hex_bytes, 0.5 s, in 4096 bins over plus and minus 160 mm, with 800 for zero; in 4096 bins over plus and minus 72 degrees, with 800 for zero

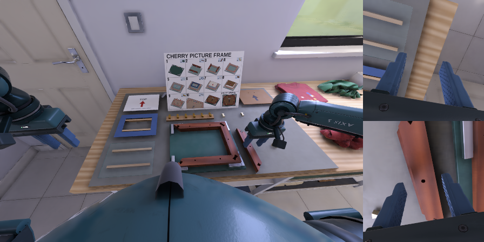R 300 443 272, -1 100 0, -100 -1 -9, 49. L -352 316 196, 0 100 0, -99 0 -10, 46. Base. Head -4 48. Camera 1320, 0 74 67, 100 0 0

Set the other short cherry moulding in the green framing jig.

7F97FF95480080080096C800800800800800800947800800800800800
